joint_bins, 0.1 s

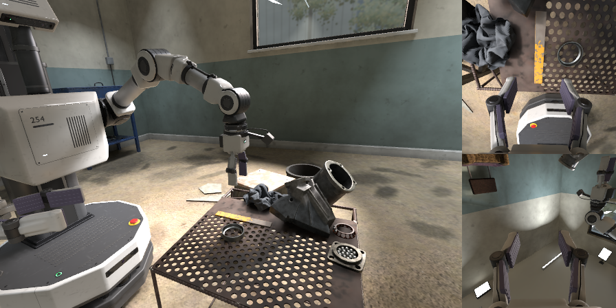R joints 137 37 113 105 -61 8, 627 -273 666, 74 67 0, -67 74 0, 58. L joints 120 -11 56 6 -63 7, 698 139 551, 0 0 -100, 1 -100 0, 64. Torso joints 221. Camera 957 -412 814, -43 85 -30, 90 43 -6

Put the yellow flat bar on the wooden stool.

129 127 128 129 129 128 154 129 128 129 128 128 128 169 120
